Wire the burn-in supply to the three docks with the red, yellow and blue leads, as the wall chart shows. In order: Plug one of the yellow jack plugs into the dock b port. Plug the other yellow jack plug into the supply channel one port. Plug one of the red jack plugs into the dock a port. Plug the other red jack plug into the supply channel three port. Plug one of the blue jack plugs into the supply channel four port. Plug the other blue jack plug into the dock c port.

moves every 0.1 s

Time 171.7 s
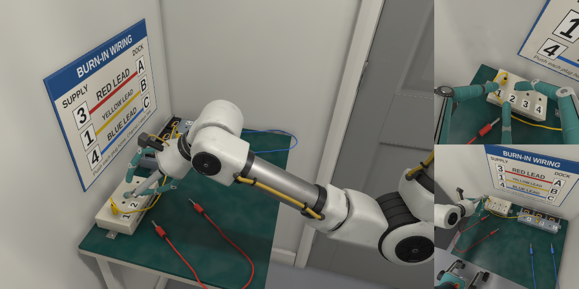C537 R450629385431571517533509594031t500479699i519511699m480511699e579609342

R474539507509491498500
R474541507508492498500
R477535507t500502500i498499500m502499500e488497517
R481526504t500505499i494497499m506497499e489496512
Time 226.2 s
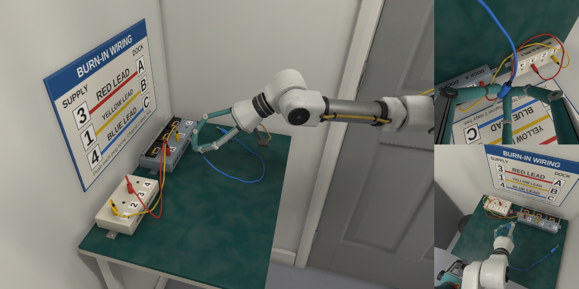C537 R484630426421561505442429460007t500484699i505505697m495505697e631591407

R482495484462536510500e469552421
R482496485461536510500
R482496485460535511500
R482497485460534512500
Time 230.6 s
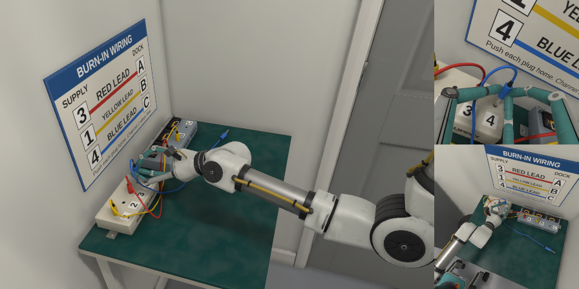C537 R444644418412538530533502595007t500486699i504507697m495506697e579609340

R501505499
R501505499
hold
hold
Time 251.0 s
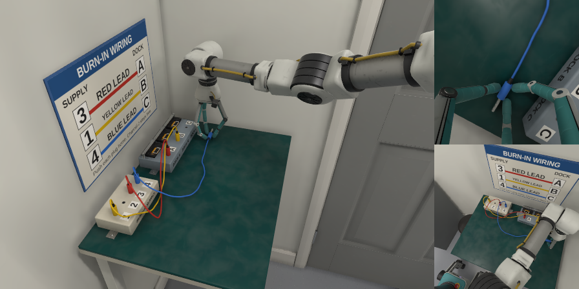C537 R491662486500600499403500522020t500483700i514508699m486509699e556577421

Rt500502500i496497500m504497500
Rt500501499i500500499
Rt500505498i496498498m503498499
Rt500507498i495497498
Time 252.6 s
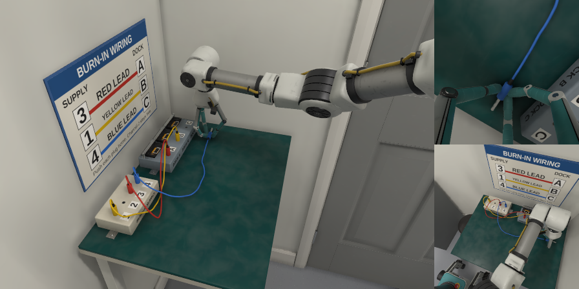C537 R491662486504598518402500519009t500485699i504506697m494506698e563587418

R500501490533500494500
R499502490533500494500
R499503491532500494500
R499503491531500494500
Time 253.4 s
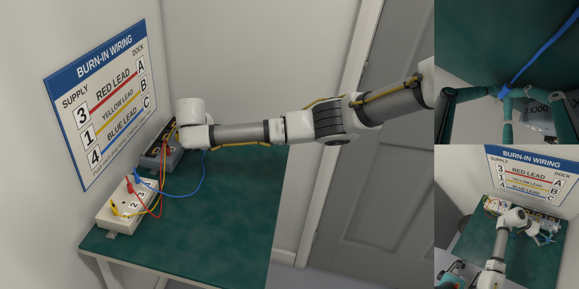C537 R490660485513571569402500519008t500485699i504507697m494506698e568599410

R501486500i495491497m507493496
hold
R501495499
R501497499
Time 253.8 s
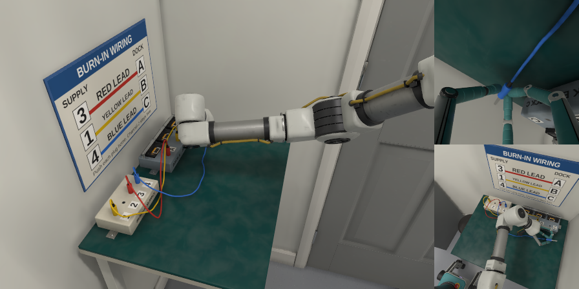C537 R490657485513571569402500519008t500485699i504506697m495506697e568599411

hold
hold
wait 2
Ri495490497m506493497
hold
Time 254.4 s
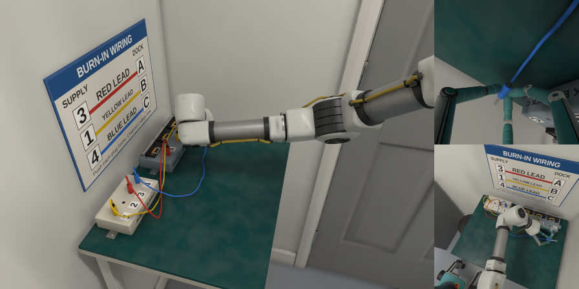C537 R491657485514571569402500519008t500485699i504506697m495506697e569599411

hold
hold
R501492499501500501500t500514495i492488495m509492495
R501485499501501504500t500519493i486485492m515488492
R502477499501504513500t500520493
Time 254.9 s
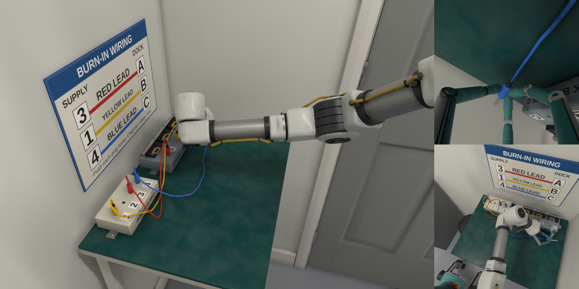C537 R490655485513571569402499519007t500485699i504506697m495506697e569599411

R503472499501508523500i485484492m515487492
R503471499501513534500
R503472499499516542500
R503475498497518547500
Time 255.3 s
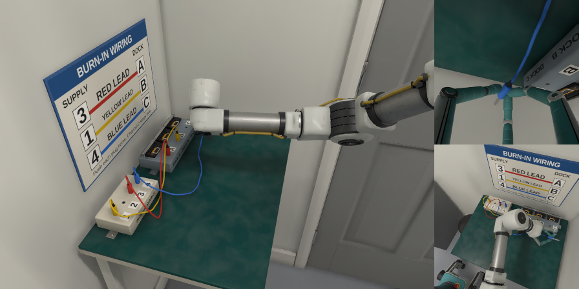C537 R490647485496573569412466532007t500485699i504506697m495506697e580602413

R503477499494518548500e543518491
R503479499491518548500
R502480500488517548500
R501482500484517547500
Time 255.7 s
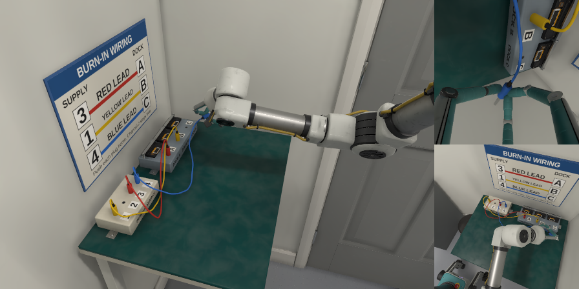C537 R489640485469570565452430553007t500485699i504506697m495506697e594609408

R500482501482516546500
R499483500479515545500
R497484501476514544500
R494486502473513543500
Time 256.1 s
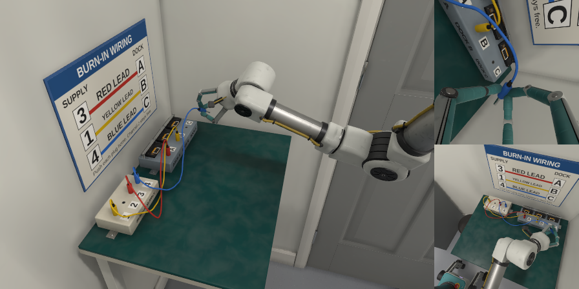C537 R486634485444561556503434575007t500485699i504506697m495506697e600616397

R489490503470512541500e493511478
R485497504468510539500
R482504505468508537500
R481511506472506530500
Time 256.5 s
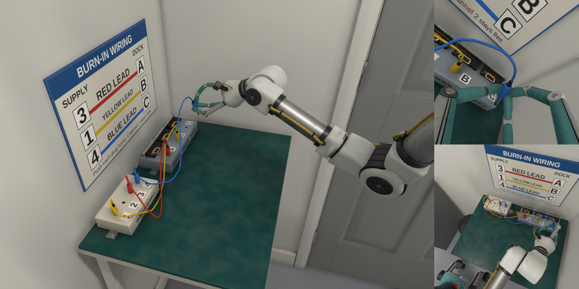C537 R480632486424549544536476590007t500485699i504506697m495506697e596620390

R481516506478504522500
R484515506487502513500
R488513504
R493507502i487484492m516488492
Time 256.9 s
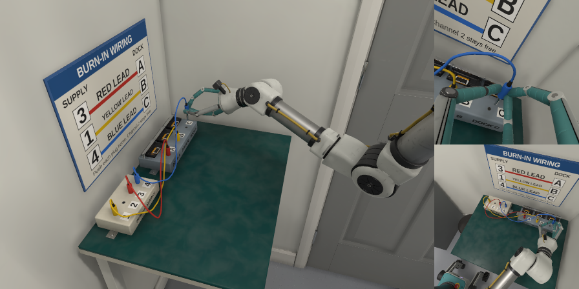C537 R474637488417541537541502591007t500485699i504506697m495506697e592619389

R497502500
hold
R501499498
hold
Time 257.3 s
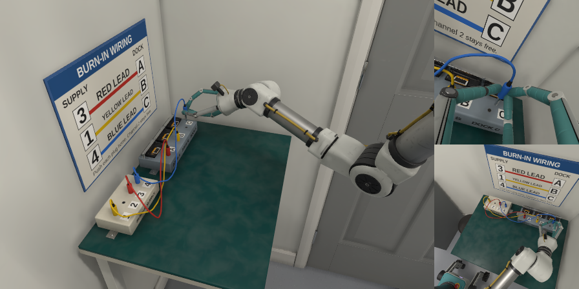C537 R473638488417541537542502591007t500485699i504505697m496506697e591619390

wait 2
R500501498
R500504498499500501500
R500508498498501501500
R501510498497501502500
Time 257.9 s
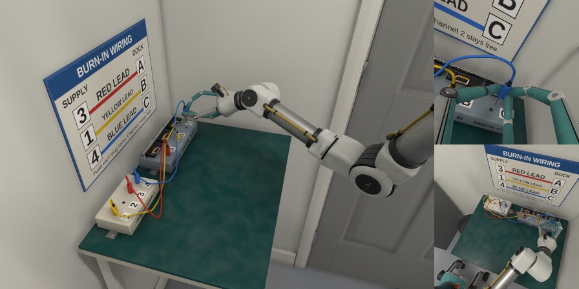C537 R472639488416541537542503591007t500485699i504505697m496506697e591619389

R501510498498501502500
R501508498498501502500
R501506499
R501505499
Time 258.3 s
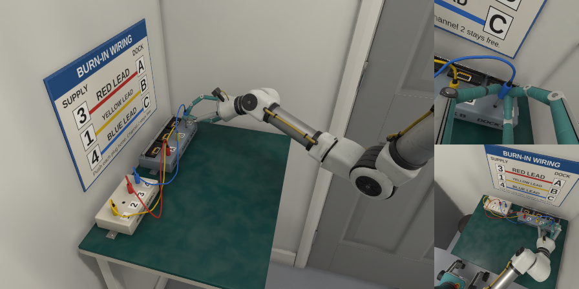C537 R473643487416540537543506590007t500485699i504505697m496506697e591620388

R501504499
R501504499
R500505499
R500505499
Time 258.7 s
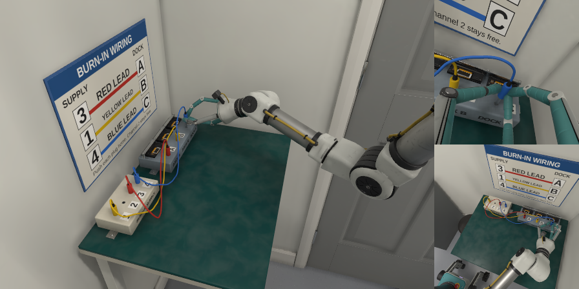C537 R473645487416540537543507590007t500485699i504505697m496506697e591620388

hold
hold
R501499498
hold
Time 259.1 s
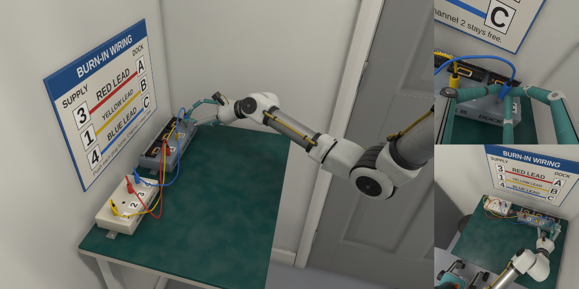C537 R473646488416540537543507590007t500485699i504505697m496506697e591620388

hold
hold
R499498499498500494500t500519494i488486493m513489493
R498497499495500487500t500516495i491487495m510491495
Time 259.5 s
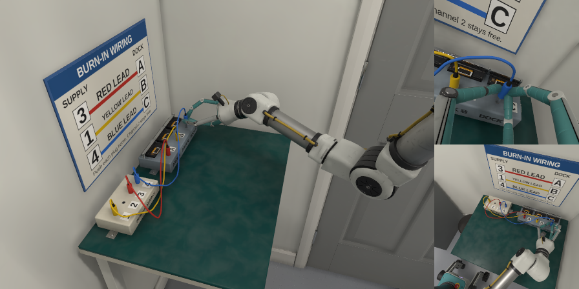C537 R473647487417541537543506590007t500485699i505505697m496506697e591620388

R497496500492500482500t500514496i493489496m507492496
R498496500491500480500t500513496i494490497m505493497
R498497500491500480500t500512496i495491497m504494497
R498498500492500481500t500511497i496491498m504494498
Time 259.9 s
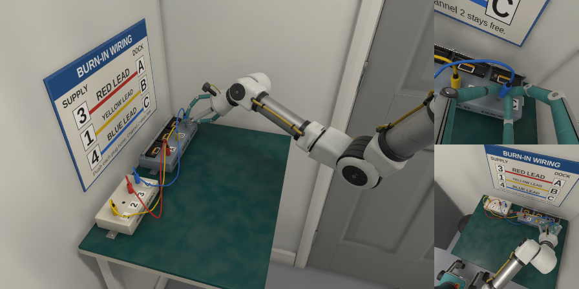C537 R472646487428561532544505590008t500484699i506506698m496506697e583615394

R499499500494500487500m503494498
Rt500510497i496492497m502495498
Rm502495499
Ri495493497m502496499
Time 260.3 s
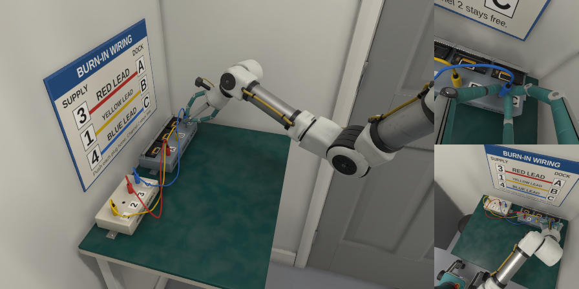C537 R472647487435571528545505589008t500484699i507506698m496506697e578612398

Rm501496499
hold
Rt500505499i498496499m501498500
R500499499t500499500i500499500m501500500
R500498499i501500500m499500500
R500495499t500499500i501501500m498501500
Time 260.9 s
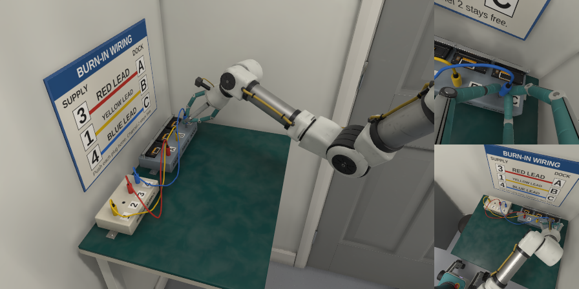C537 R473647487435571528545505589010t500483699i508506698m496506697e578612398

R500493499t500498500i502501500m498501500
Rm498501500
hold
hold
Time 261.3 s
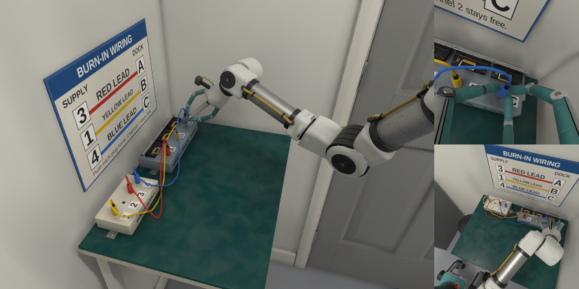C537 R472646488435571528545505589015t500481699i510507698m493507697e578612398

hold
R500498498502499499500
R500497497503498499500
R500497497504497498500i503501500m497501501
R500497498504496499500t500501500i504502501m494502502
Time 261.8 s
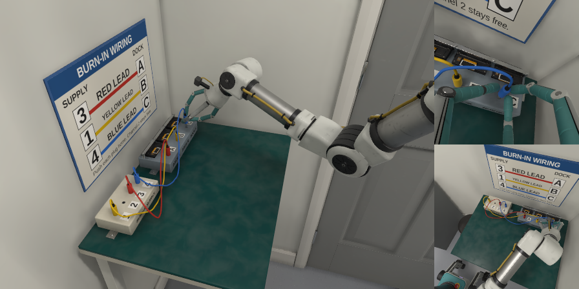C537 R472645487436571529542502591017t500481699i511508698m492508698e579612398

R500497498i505501501m493501502
Rt500501500i503501501m495501501
Rm497500500
Rt500503500i498499500m501498500
Rt500505500i496497500m503497500
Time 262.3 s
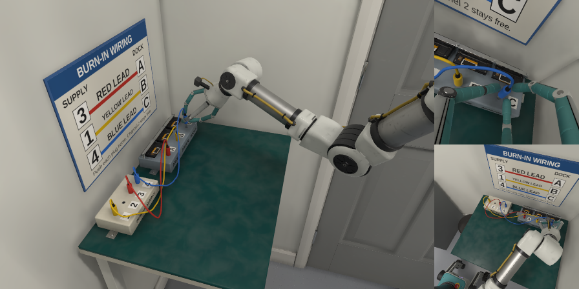C537 R472645487435571529541500591021t500482699i514509699m486508699e579612399

Rt500505500
Rt500505500i496497500m503498500
Rt500499500i500499500m499500500
Rt500505498i494496497m506497498
